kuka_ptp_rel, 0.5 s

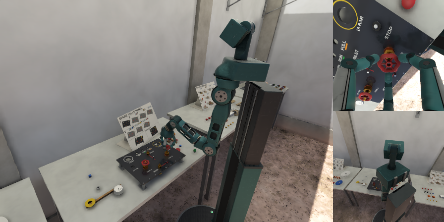R joints 30 -3 123 -11 -81 -165, 354 -182 137, 0 0 -100, -68 73 0, 48, tips 0 -32 152, 29 17 152, -28 16 152. Torso joints 796. Base. Camera 395 870 899, -2 -91 -42, -100 1 4

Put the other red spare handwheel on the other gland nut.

PTP_REL {A1 -0.18, A2 -0.24, A3 -1.97, A4 -0.36, A5 2.00, A6 0.80}
GRIP(33.3)
